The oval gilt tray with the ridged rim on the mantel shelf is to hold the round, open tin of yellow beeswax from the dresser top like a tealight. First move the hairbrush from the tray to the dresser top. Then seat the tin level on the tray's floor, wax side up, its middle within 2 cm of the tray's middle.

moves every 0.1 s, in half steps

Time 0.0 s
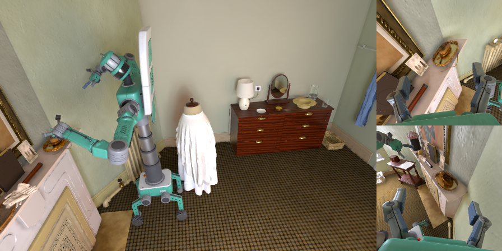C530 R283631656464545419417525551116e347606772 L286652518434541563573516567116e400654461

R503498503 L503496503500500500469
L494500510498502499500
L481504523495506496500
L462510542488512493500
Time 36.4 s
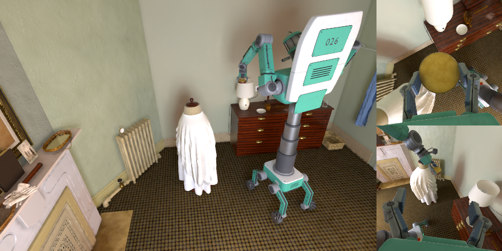C530 R707631738412546515528525593116e835605705 L618675745510588547598500479075e634570660

B460567527
B461567527
B461567528
B460567528
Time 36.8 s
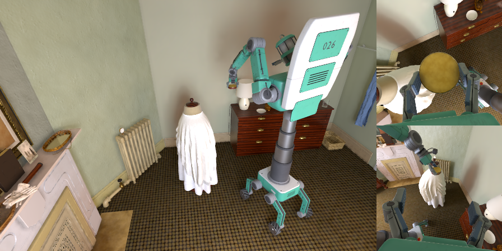C530 R677631712411546507521525595116e807606690 L588675713507588548599500487075e611570629

B460567527
B461567527
L501496496 B462566527
B462564526
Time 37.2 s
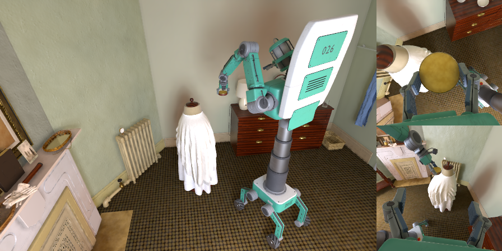C530 R653631688411545501514525596116e782606672 L564675682503588548600500494075e591570596

B463563526
B464562525
B465560525
B466558524
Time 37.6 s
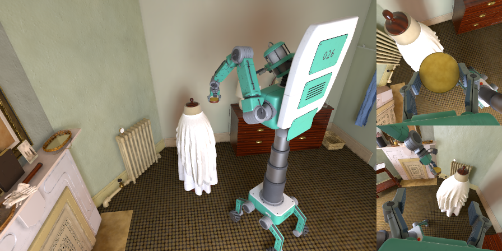C530 R626631657411546494506525597116e759606655 L539675643499588548600500502075e575570564

B467556523
B469554522
B470551521
B472549520
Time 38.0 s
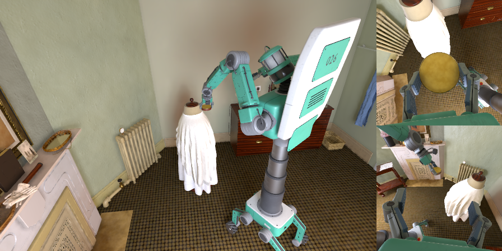C530 R610631634412546489500525597116e740606638 L523675616496588548600500508075e562570536

B473546518
B475543517
B477540516
B479536515
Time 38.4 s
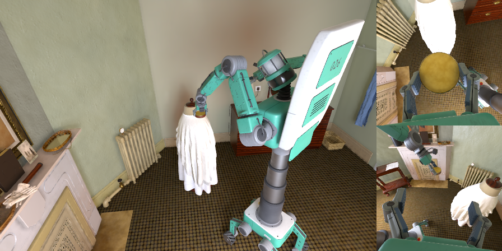C530 R594631609413546483495525597116e726606623 L508675586494588548599500514075e554570512

B481533513
B484529512
B486526511
B488521509
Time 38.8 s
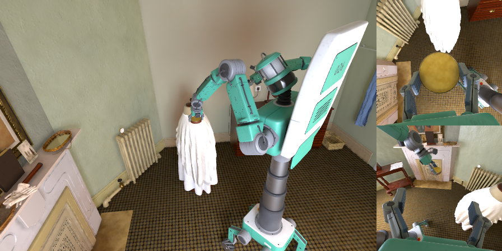C530 R585631594413546480491525596116e717606613 L500675568492588547598500517075e548570496

B490518507
B492514505
B494510504
B497506503
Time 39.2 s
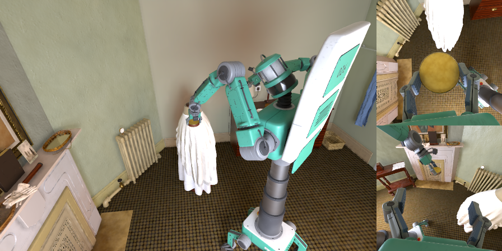C530 R581631587414546479490525596116e712606608 L497675559491588547598500519075e546570488

hold
B503501501
B508503502
B513506503
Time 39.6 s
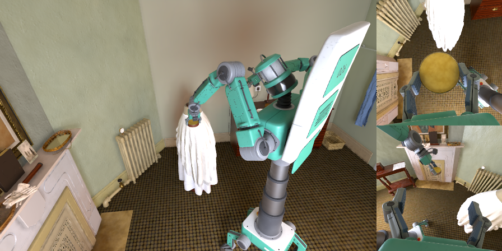C530 R580631587414545478489525596116e710606608 L496675559491588547598500520075e545570487

B518509504
B523511506
B528513508
B532515509
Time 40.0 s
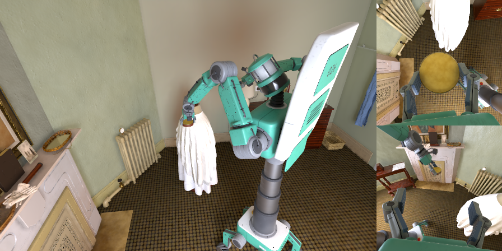C530 R568631590414545477487525596116e697605613 L485675560490588547598500521075e534570489

B536517510
B540519512
B544521513
B549523514
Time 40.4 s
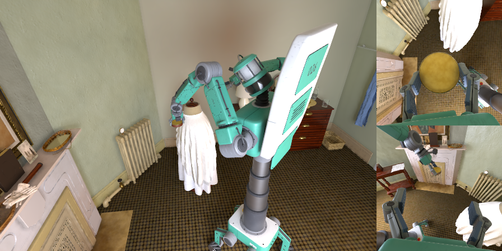C530 R547631595415545474484525596116e676605622 L465675562488588547597500525075e517570493

B552524514
B555526515
B558528516
B561529517
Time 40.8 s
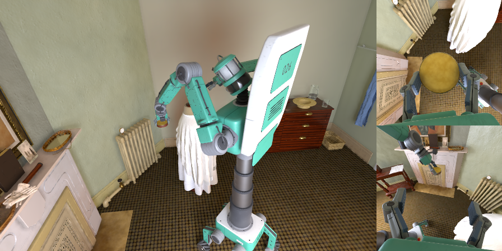C530 R519631601416545470480525595116e646605634 L438675564486588546596500529075e493570497

B563530518
B565532519
B566532519
B568533519
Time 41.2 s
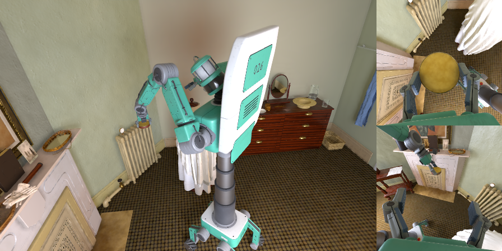C530 R488631605418545466475525594116e610605645 L409675565484588545594500533075e464570501

B568533519
B569533520
B570533520
B569533520
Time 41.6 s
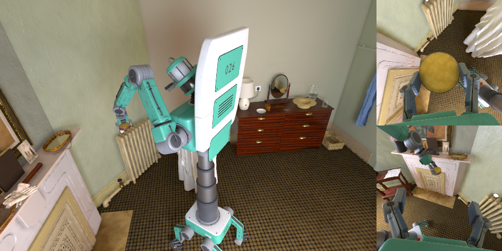C530 R447631609420545461469525592116e570605656 L370675564481588544592500539075e433570503

B568533519
B568533519
B567532519
B565532519
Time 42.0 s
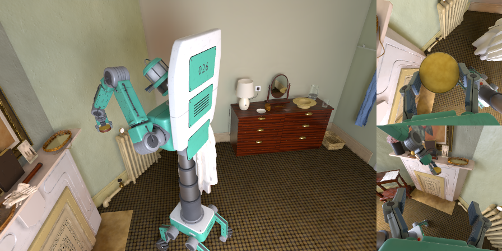C530 R410631610422545456464525590116e531605664 L336675560479588543590500544075e402570504

B563530518
B561529517
B559528516
B555527516
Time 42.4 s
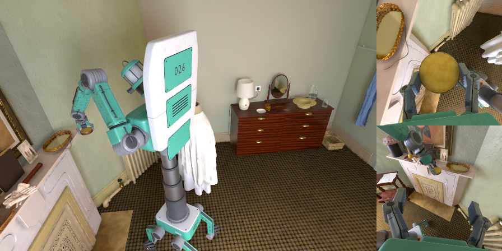C530 R377631609425546453460525588116e495606669 L306675556477588542587500549075e375570503

B552525515
B549523514
B546521513
B542520512
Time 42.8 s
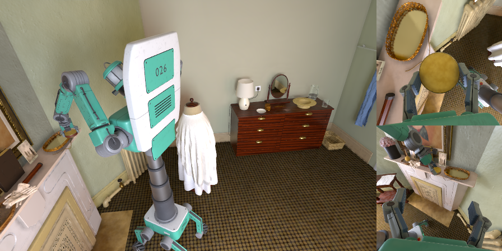C530 R353631607427546450456525586116e465606672 L284675551475588541585500552075e353570501

B537517510
B532515509
B528513508
B523511507
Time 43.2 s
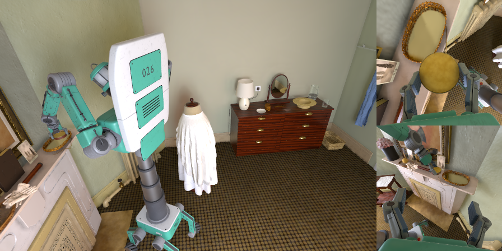C530 R332631605428546447454525585116e446606674 L265675547474588540584500555075e338570499

B519509505
B514507504
B509504503
hold
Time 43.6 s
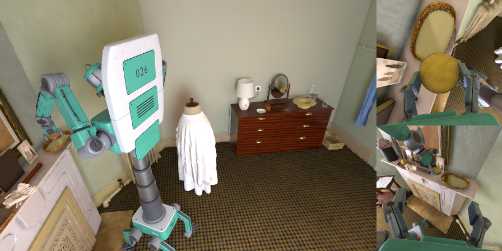C530 R324631604429546446453525584116e437606674 L257675545474588540583500556075e331570498

hold
hold
hold
hold
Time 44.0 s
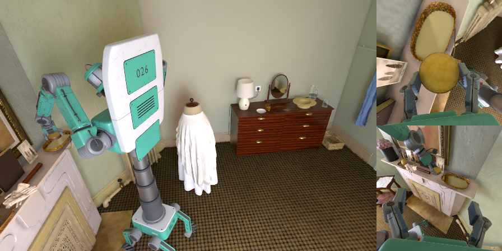C530 R324631604429545446452525584116e437606674 L258675545473588540583500556075e331570499

hold
hold
hold
hold
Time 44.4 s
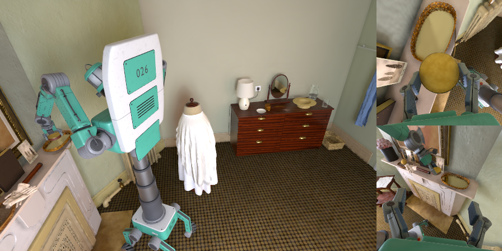C530 R324631604429546446452525584116e436606674 L258675545473588540583500556075e331570498

hold
L490504512500502500500
L477510530500504500500e472528521
L461520553500506500500e456542528
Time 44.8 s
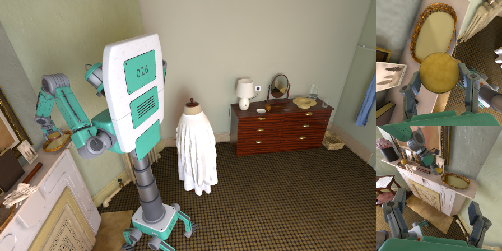C530 R324631604429545447452525584116e436606674 L256676547474588540583500555075e328573500

L448524568502506501500e443556531
L442528579502508501500e442568541
L442530582502508501500e441578542
L442534582502508501500e438586537
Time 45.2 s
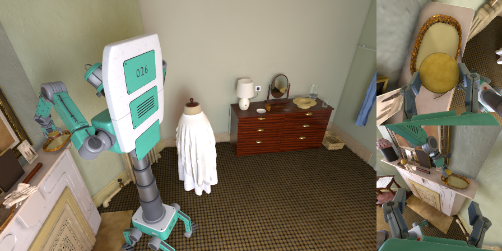C530 R324631604429546447453525584116e436606674 L243683565477588541586499550075e317586508

L445542574502508501500e440592531
L460558550
L478570526503502503500
L494558508
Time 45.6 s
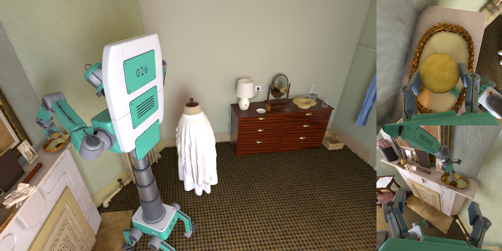C530 R324631604429546446453525584116e436606674 L234695577478588542588500547075e307602513

L501538498
L504524495
L504518495
hold
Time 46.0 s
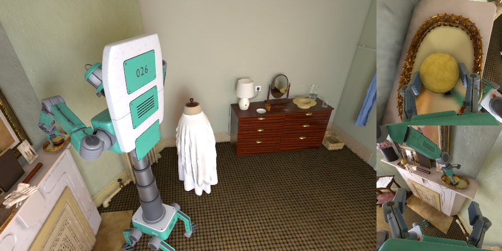C530 R324631604429545446452525584116e437606674 L234703577478588543588500547075e305606513

L500500497
hold
hold
L501500496499500502519
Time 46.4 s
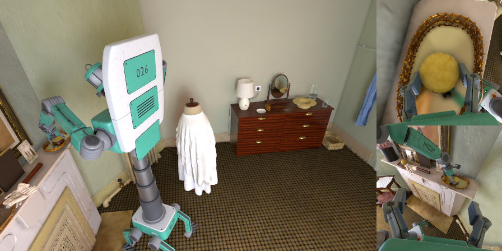C530 R324631604429545446452525584116e436606674 L234703577478587543588500547075e304607513

hold
hold
hold
L503496497500500500500
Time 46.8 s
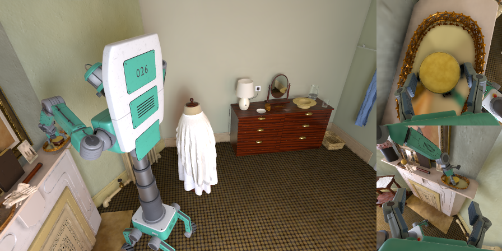C530 R324631604429545446452525584116e436606674 L234703577477588543588500547095e305607514

L503496497
L503494497
L501482496
L504464493
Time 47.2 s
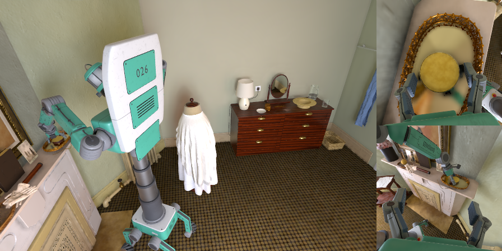C530 R324631604429546446452525584116e436606674 L234701577477588543588500547095e305606514

L507442488
L515428482
L527424471
L538428461
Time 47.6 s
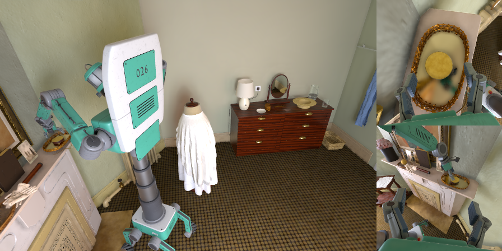C530 R324631604429545446452525584116e436606674 L237689574477588543588500547095e310595511

L544438454
L546448452
L538462458
L527474471
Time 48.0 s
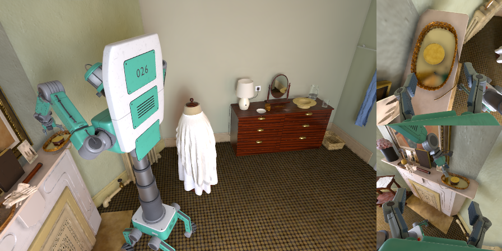C530 R324631604429545446452525584116e436606674 L247677564477587543588500547095e317582503

L514488483
L505494494
hold
hold
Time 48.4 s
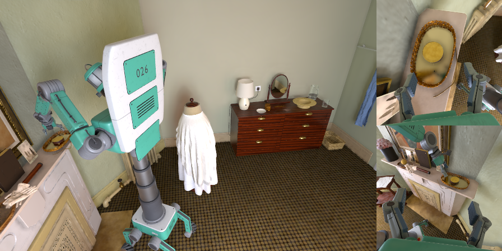C530 R324631604429545446452525584116e436606674 L248677564477588543588500547095e319580502

hold
hold
L501498496
hold
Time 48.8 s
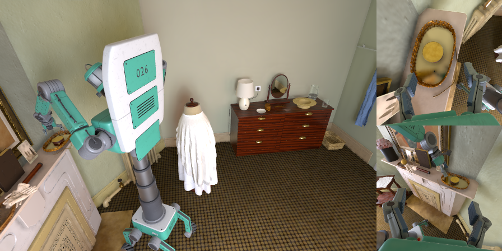C530 R324631604429545446452525584116e436606674 L248677563477588543588500547095e319580502

L501498496
hold
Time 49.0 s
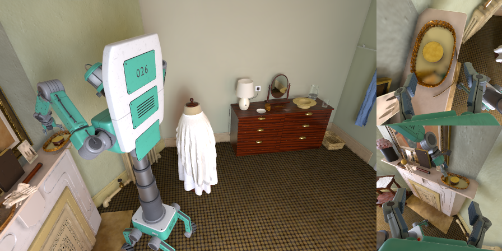C530 R324631604429545446452525584116e436606674 L248677563477588543588500547095e319580502

hold
hold
hold
hold
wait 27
done
